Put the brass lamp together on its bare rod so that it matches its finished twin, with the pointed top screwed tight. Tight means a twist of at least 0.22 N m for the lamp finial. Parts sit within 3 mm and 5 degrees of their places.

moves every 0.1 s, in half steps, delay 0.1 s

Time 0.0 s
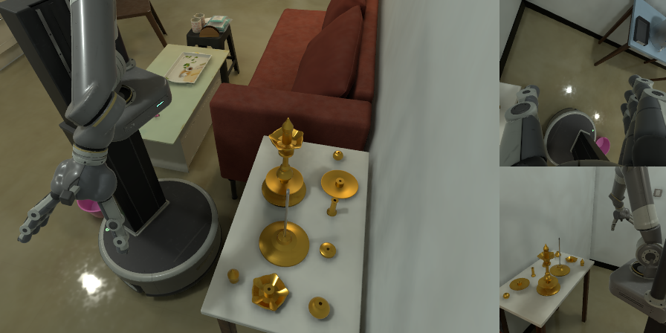C548 R406651338469584455405470510152t500408676i530590678m500590678r470590678e418542453

hold
R500496500
R500484500e500484500
R500468500e501468499
R500456500e499458501
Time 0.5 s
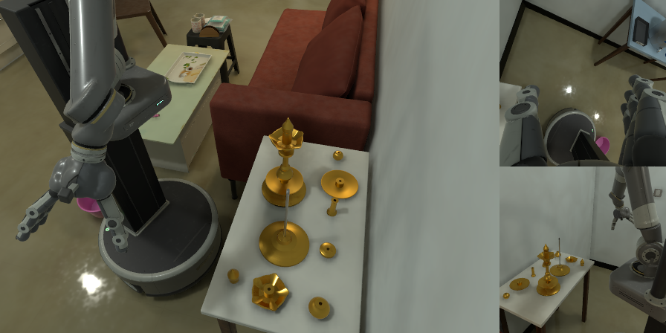C548 R406649338469583455405470510152t500408676i530590678m500590678r470590678e418541453

R499450501e493456504
R500454500e496458501
R500458500e500460500
R500460500e501460499
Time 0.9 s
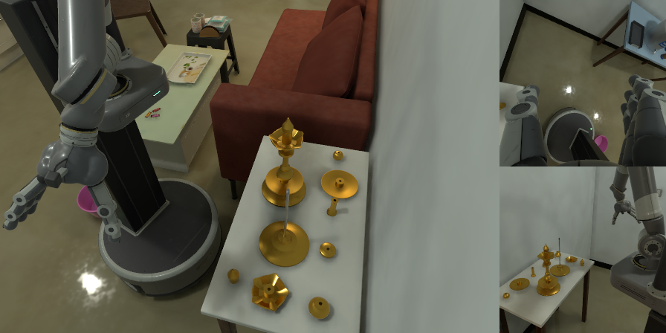C548 R406637338469583455405470510152t500408676i530590678m500590678r470590678e417529454

R500460500e500460500
R500460500e500462500
R500464500e501462499
R500464500e501460499
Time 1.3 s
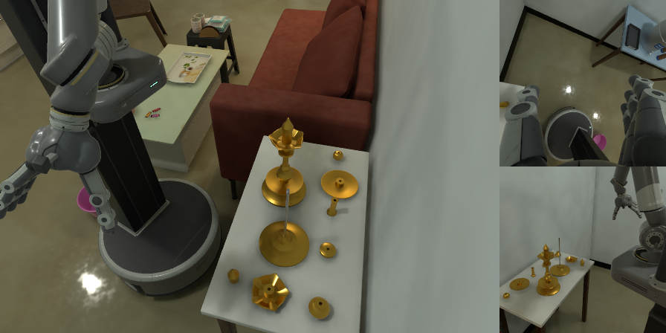C548 R406629338469583455405470510152t500408676i530590678m500590678r470590678e417523454

R500468500e506462498
R500480500e510472496
R500494500e506488498
hold
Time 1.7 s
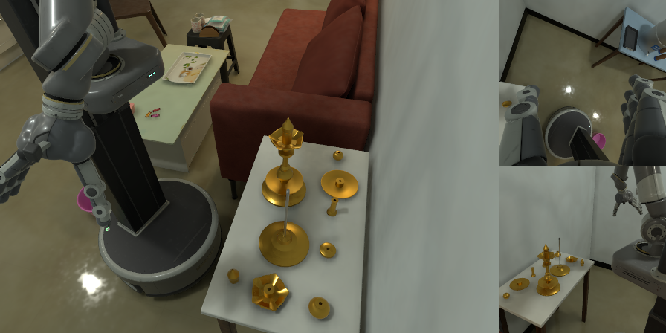C548 R406624338469584455405470510152t500408676i530590678m500590678r470590678e418514453

hold
hold
hold
B501500503
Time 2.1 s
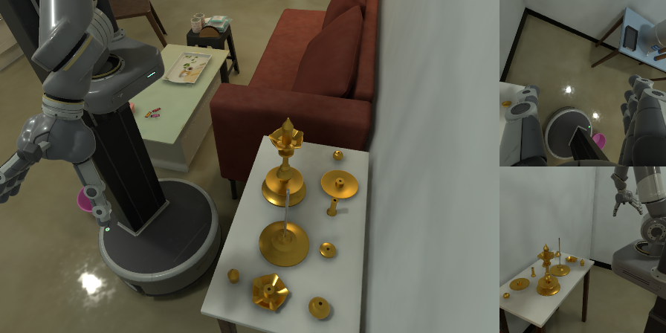C548 R406624338469584455405470510152t500408676i530590678m500590678r470590678e418515453

B505500512
B511500527
R506500500 B517501541
B522501553
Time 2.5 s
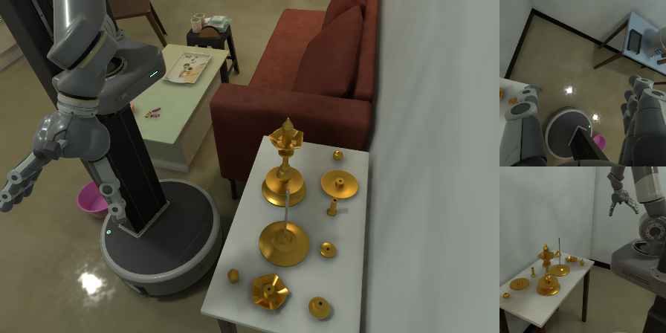C548 R416624338472584453405470504152t500408676i530590678m500590678r470590678e421514454

B526501561
B529502567
R503500501 B530502571
B529502569
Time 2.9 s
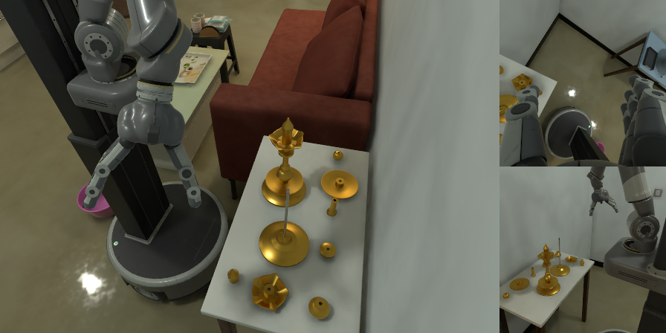C548 R459624346482584448406470483152t500408676i530590678m500590678r470590678e438515460

B527502565
B524501557
B520501547
R498500499 B515501536
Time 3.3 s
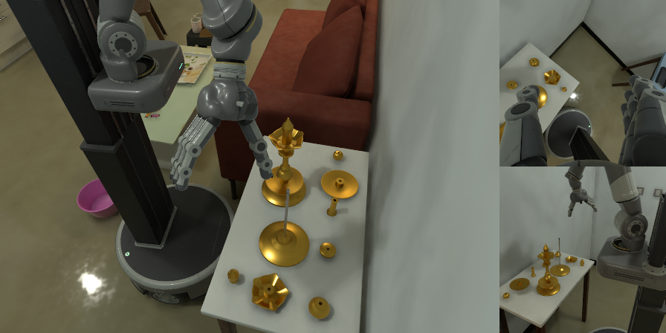C548 R487624357491583446410469468152t500408676i530590678m500590678r470590678e447515465

R496500499 B509501521
B503500507
R495498497
hold
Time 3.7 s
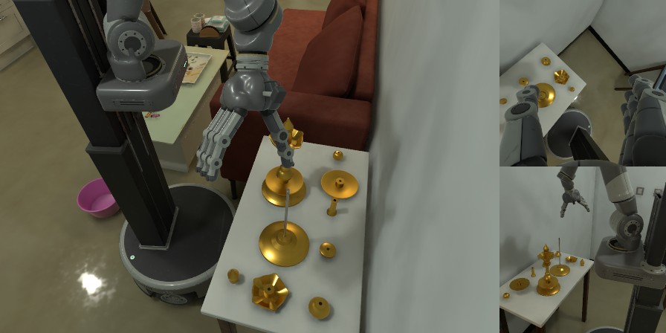C548 R496624361494583445412469463152t500408676i530590678m500590678r470590678e451515468

R500500500
hold
hold
hold
Ri500504499r500504499
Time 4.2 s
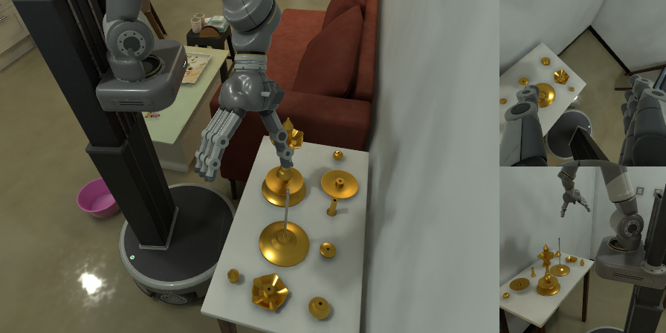C548 R496624361494583445412470463152t500408676i530590678m500590678r470590678e451515468

Ri500514494r500514494
Ri500522488r500522488
Ri500521487r500521487
Ri500516489r500516489
Ri500515489r500515489
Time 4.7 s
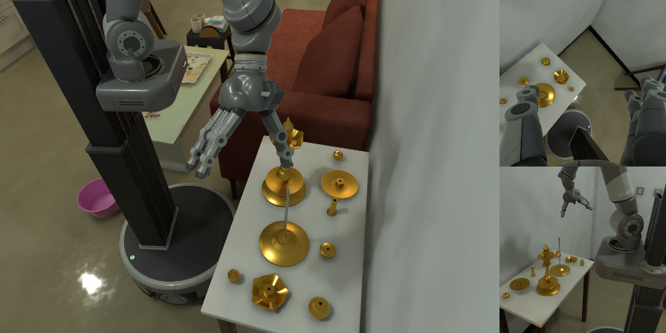C548 R496624361494583445412470463152t500407676i530610668m500590678r470610668e451515468

hold
hold
R520506508503494495500t500502500m500499500
R541514519505486493500t500510500i500501499m500490500r500501499
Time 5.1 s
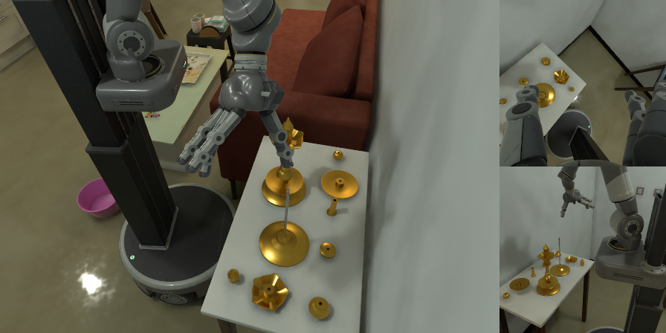C548 R496624361494583445412470463152t500407676i530624658m500590678r470624658e451515468

R562522527508480490500t500512500m500488500
R578528536509476486500t500511499m500489499
R585530538509474484500t500509499m500490499
R585532540511472483500t500507500m500489500
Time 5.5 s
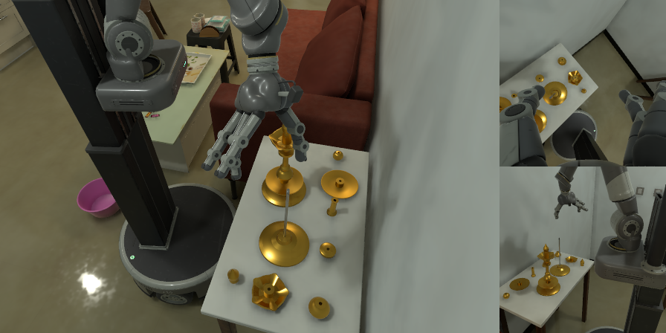C548 R509628367508586450416478450136t500419676i530625657m500578678r470625657e451514465

R585534542511474483500t500507500m500488500
R584536545509474484500t500507500m500488500
R582538547507476484500t500507500m500488500
R581538549504478483500t500507500m500488500
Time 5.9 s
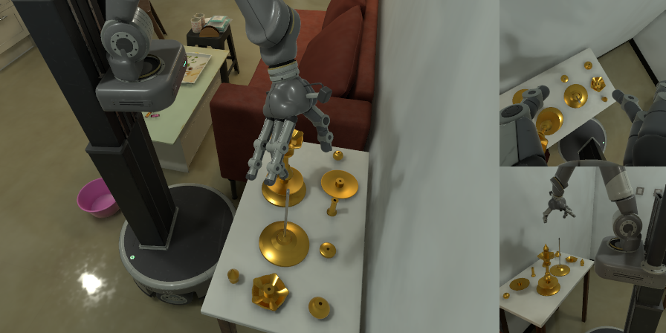C548 R531638378528587460428492431111t500428676i530625657m500562678r470625657e455516458

R579540552502480483500t500508499m500488500
R575544553502482483500t500509500m500488500
R572548557500486484500t500509500m500488500
R571548558498488482500t500510500m500488500
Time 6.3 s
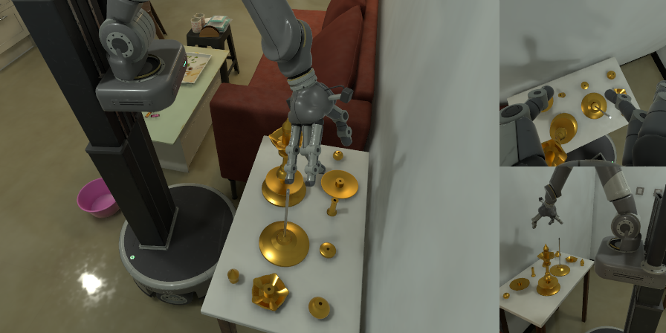C548 R548647389543584466437501422088t500437676i530625657m500548678r470625657e462520453

R569550562498490482500t500510500m500489500
R566554563496494484500t500510500m500495500
R562558566495496485500t500509500m500496500
R559560569495498485500t500511500
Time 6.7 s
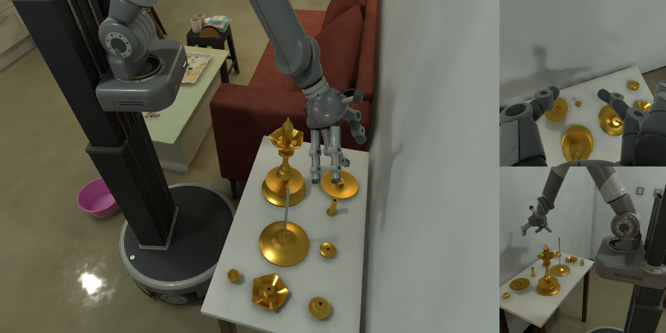C548 R562657401553578468442506419068t500446676i530625657m500538678r470625657e471526453

R550562569493500487500t500512500e568554554
R544566568491502490500t500503500e568562575
R539572571490504490500t500504499i500498502m500490498r500498502
R530576569488506492500t500504500i500500499m500499500r500500499
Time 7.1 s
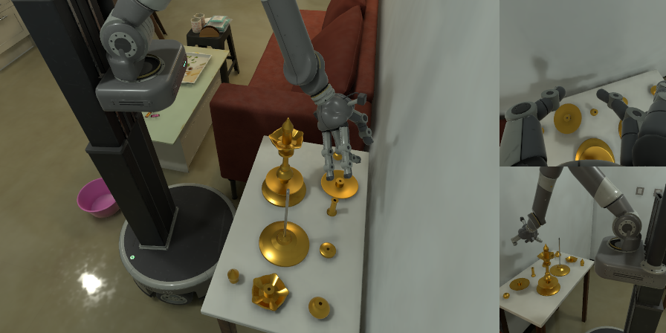C548 R573671416560572464443507418056t500457676i530625657m500536678r470625657e485537465

R515580566487508495500t500506499i500499501m500494499r500499501
R502584563487508495500t500513498i500495504m500488497r500495504
R489586558487508497500t500503500i500501499m500504501r500501499
R477590550487510499500
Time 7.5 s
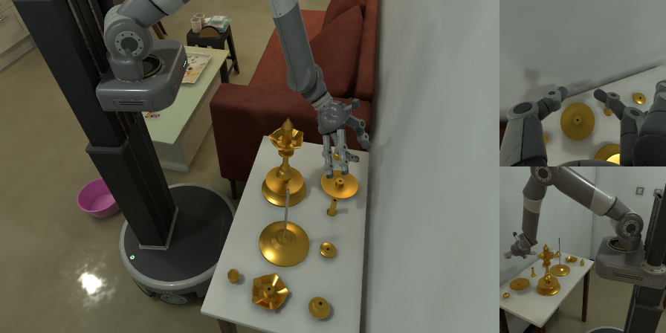C548 R577688430561566455439502421042t500462675i530623658m500528677r470623658e496556485

R470592542490510500500m500510502e509600594
R467592536490508502500e504598579
R470584523492506502500
R480576511494504501500
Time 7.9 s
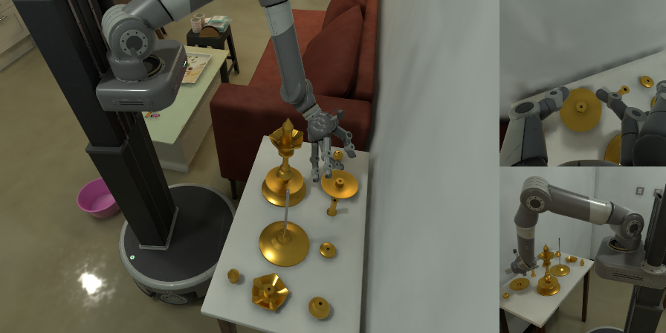C548 R571711440557562445433495426049t500463676i530624657m500535678r470624657e499581507

R490558500496502501500
R498540498
R502524498
R503516495
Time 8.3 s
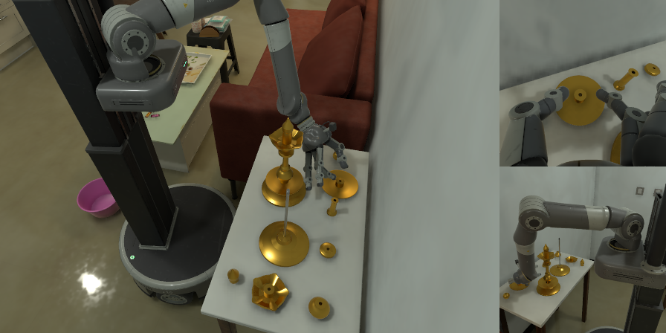C548 R569722441555561443432493427049t500463676i530625657m500535678r470625657e501590508

R502508498
R500502500
hold
hold
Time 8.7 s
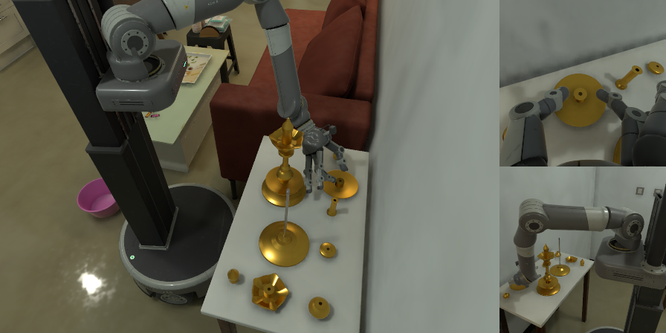C548 R569724440556561443432493427049t500463676i530625657m500535678r470625657e501592508

R507514494
R512528491
R510532491
R506528492
R503520495
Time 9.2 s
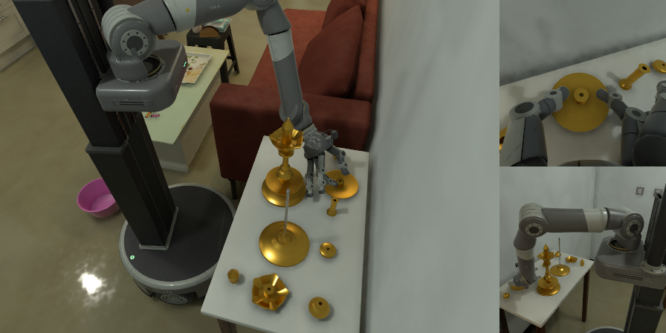C548 R571729439555561443432493427049t500463676i530625657m500535678r470625657e502597506

R502514500t500504500m500496500
R500510500t500512500m500488500
Rm500488500
Rt500512500m500488500
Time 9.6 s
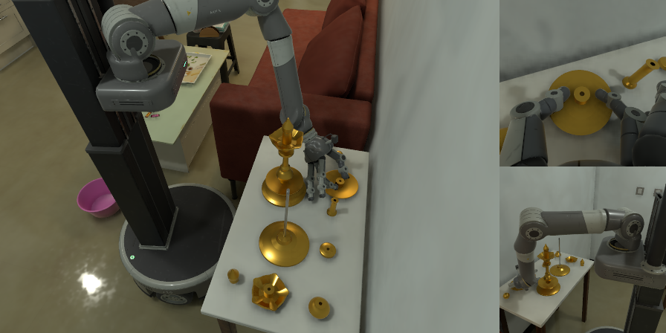C548 R571733438555561443432493427042t500466676i530625657m500531678r470625657e503601505

Rt500504499i500499501m500493498r500499501
R500500500t500509496i500495504m500486494r500495504
Rt500515493i500493506m500477489r500493506
Rt500517493i500492506m500475489r500492506
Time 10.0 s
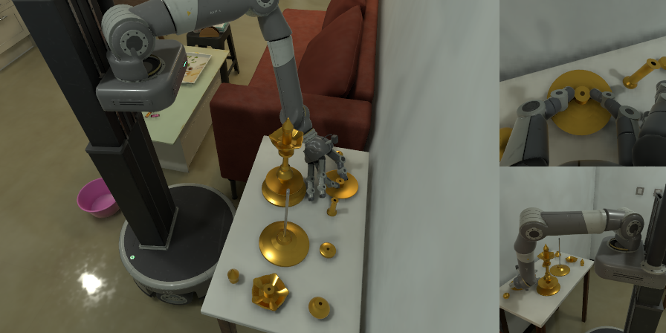C548 R572733438556561443432493427025t500473676i530623658m500522678r470623658e503601505

Rt500519493i500492506m500474489r500492506
Rt500518494i500492506r500492506
Ri500492505r500492505
Ri500492505r500492505
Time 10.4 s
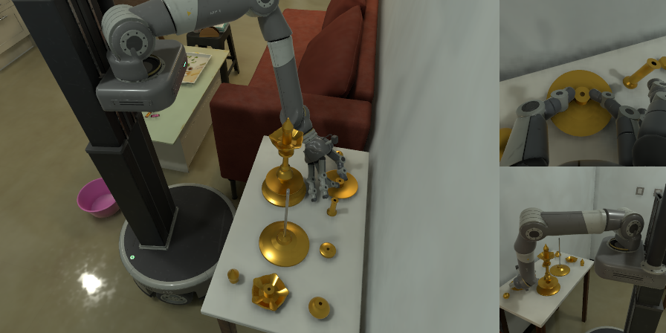C548 R572733438556561443432493427023t500475675i530614665m500521677r470614665e503601505

Ri500492505r500492505
Ri500492504r500492505
R500498500i500492504r500492505
Ri500493504r500492505
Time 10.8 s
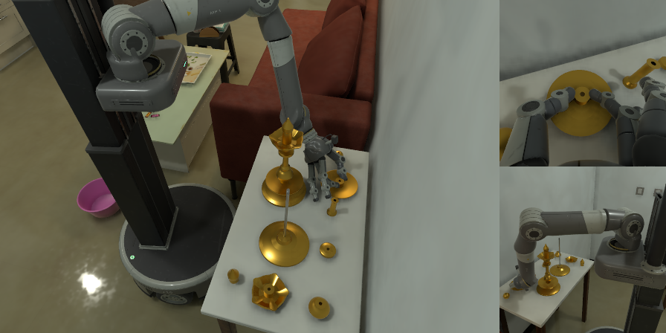C548 R571733438555561443432493427023t500475675i530604671m500521677r470607669e503601505

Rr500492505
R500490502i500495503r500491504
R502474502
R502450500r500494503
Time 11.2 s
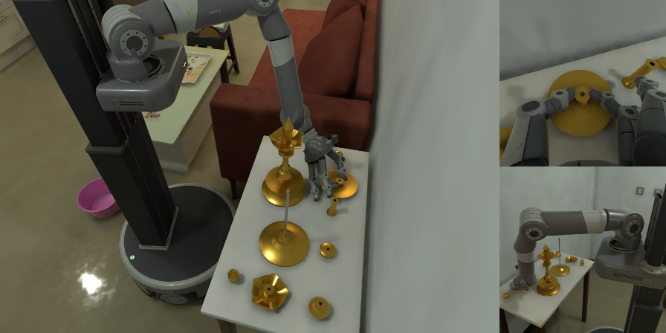C548 R571732438555561443432493427023t500475675i530597675m500521677r470602673e503600506

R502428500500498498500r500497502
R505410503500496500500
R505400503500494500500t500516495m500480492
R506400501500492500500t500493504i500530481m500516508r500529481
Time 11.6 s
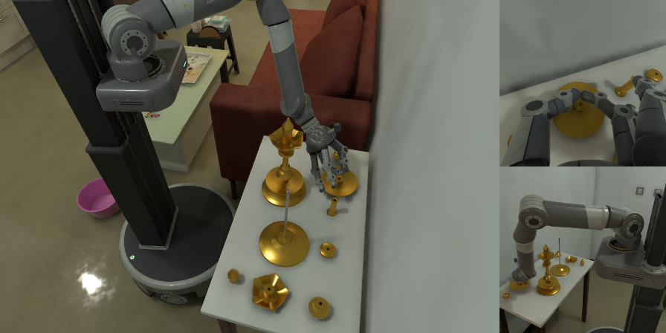C548 R572717439557561444434493425000t500485672i530595676m500504670r470595676e501586506

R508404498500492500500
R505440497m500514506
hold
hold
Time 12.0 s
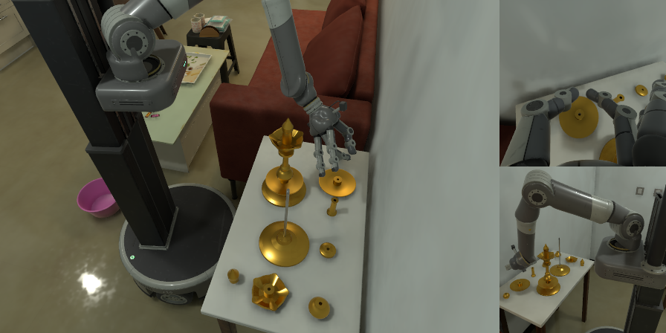C548 R574698439560561447438493422014t500480675i530622659m500518677r470622659e497568503

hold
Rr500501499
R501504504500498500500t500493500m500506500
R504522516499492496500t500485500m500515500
